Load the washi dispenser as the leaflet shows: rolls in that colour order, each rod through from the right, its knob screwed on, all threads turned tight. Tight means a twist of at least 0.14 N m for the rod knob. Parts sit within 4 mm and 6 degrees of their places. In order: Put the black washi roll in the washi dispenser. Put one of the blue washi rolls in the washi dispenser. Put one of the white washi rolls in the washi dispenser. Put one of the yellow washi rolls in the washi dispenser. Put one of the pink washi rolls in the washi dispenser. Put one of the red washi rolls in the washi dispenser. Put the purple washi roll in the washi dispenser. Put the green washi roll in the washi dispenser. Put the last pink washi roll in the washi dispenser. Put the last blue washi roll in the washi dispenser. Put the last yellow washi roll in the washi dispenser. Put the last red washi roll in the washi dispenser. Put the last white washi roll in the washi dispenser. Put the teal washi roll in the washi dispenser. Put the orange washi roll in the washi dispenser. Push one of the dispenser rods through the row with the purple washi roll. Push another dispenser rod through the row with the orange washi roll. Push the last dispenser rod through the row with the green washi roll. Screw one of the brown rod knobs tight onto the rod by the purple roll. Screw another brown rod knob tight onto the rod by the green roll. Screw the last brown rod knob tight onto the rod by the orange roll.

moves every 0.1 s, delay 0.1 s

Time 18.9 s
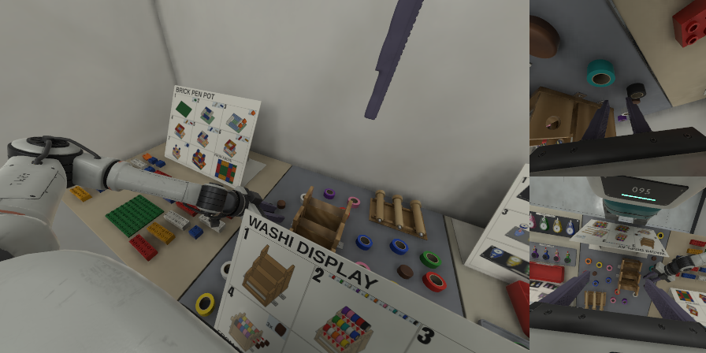C539 R544517291500600500415500552128e571470224 L513621349564568536453497588038e400547320

hold
L498504496
L497491497494499502520
L494480506
L489475516
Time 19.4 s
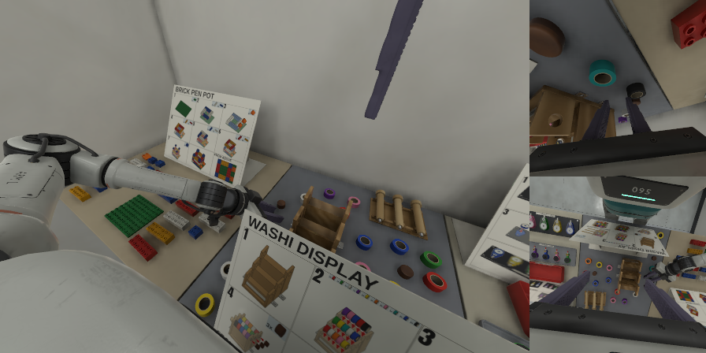C539 R544517291500600500415500552128e571470223 L511619348562570534453499588038e399545319

L485486522
L485499523e493493495
L490503515e497495498
L497501505
hold
